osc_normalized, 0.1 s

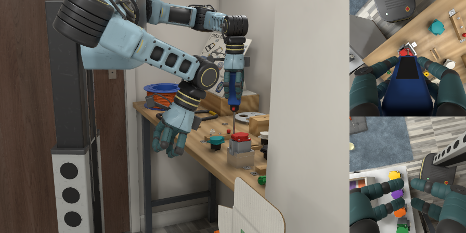R 201 -374 196, -43 -10 -90, -23 97 0, 9, tips 19 -13 109, 19 12 109, -19 13 109, -19 -13 109. L 407 77 247, 0 -1 -100, 20 98 -1, 31, tips 19 24 130, 19 -24 130, -19 -25 130, -19 26 131. Base. Camera 293 -1351 575, -6 96 -28, 100 6 -1

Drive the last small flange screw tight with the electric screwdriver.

[0.002, 0.002, 0.000, 0.000, 0.000, 0.000, 0.85, 0.000, 0.000, 0.000, 0.000, 0.000, 0.000, 0.000, 0.000, 0.000, 0.000, 0.000, 0.000, -0.001, -0.011, 0.000, 0.029, -0.014, 0.000, 0.70, 0.000, 0.000, 0.000, 0.000, 0.000, 0.000, 0.000, 0.000, 0.000, 0.000, 0.000, 0.000, 0.000, 0.000, 0.000]
